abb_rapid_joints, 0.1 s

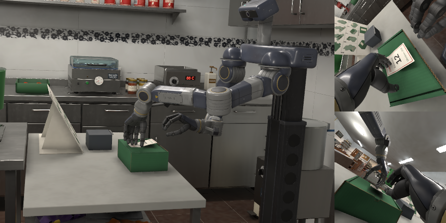R joints 65 21 -133 108 -81 -65 90, 444 -5 143, 86 8 -50, 50 5 86, 15, tips 15 32 124, 21 62 126, 4 62 125, -13 62 121, -27 65 110. L joints 19 78 -84 59 95 -66 -47, 580 39 101, 3 14 -99, -17 98 13, 66, tips 15 -6 125, 21 -88 125, 5 -87 125, -13 -89 121, -27 -90 109. Torso joints 608. Base. Camera 983 1915 544, -26 -95 -16, -96 26 5
T_ROB_R: MoveAbsJ [65.2,21.0,-133.1,108.0,-80.9,-65.5,89.6], vmax, fine, tool0;
T_ROB_R: g_MoveTo 14.8;
T_ROB_R: Set_thumb [14.9,31.9,124.5];
T_ROB_R: Set_index [21.3,61.9,125.6];
T_ROB_R: Set_middle [3.7,61.5,124.9];
T_ROB_R: Set_ring [-12.6,62.1,121.2];
T_ROB_R: Set_little [-26.9,64.7,109.6];
T_ROB_L: MoveAbsJ [19.3,77.7,-83.5,58.9,94.8,-66.0,-46.6], vmax, fine, tool0;
T_ROB_L: g_MoveTo 66.2;
T_ROB_L: Set_thumb [14.8,-6.2,124.7];
T_ROB_L: Set_index [20.8,-87.9,125.4];
T_ROB_L: Set_middle [4.6,-86.9,125.4];
T_ROB_L: Set_ring [-12.6,-88.5,121.1];
T_ROB_L: Set_little [-27.4,-89.6,109.0];
Set_torso [607.6];
Set_base [0.0,0.0,0.0];

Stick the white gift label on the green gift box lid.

T_ROB_R: MoveAbsJ [65.3,20.9,-132.9,108.0,-80.8,-65.2,89.5], vmax, fine, tool0;
T_ROB_R: g_MoveTo 14.9;
T_ROB_R: Set_thumb [14.7,31.9,124.5];
T_ROB_R: Set_index [21.3,62.2,124.9];
T_ROB_R: Set_middle [3.2,61.5,124.8];
T_ROB_L: MoveAbsJ [18.6,78.2,-84.4,58.8,93.7,-66.6,-45.3], vmax, fine, tool0;
T_ROB_L: g_MoveTo 72.0;
T_ROB_L: Set_thumb [14.6,-6.0,124.7];
T_ROB_L: Set_index [21.0,-98.0,124.5];
T_ROB_L: Set_middle [3.6,-87.9,125.4];
T_ROB_L: Set_ring [-12.7,-88.8,121.1];
T_ROB_L: Set_little [-27.5,-89.5,109.0];
Set_base [0.1,-0.1,0.0];
